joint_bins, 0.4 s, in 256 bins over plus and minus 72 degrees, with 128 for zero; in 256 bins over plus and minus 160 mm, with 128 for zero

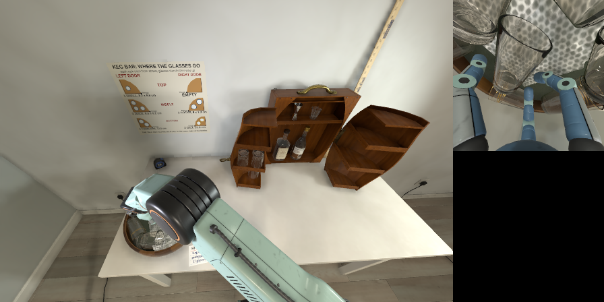R joints -55 58 75 155 -30 117, 408 540 62, 28 15 -95, -72 68 -11, 64, tips 0 -81 146, 17 9 147, -16 10 147. Torso joints 306. Base. Head -3 43. Camera 53 206 784, 73 -4 -68, -5 -100 0

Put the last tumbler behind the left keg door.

128 132 125 127 130 129 114 128 128 128 128 128 128 128 128 128 128 128 128 128 128 128
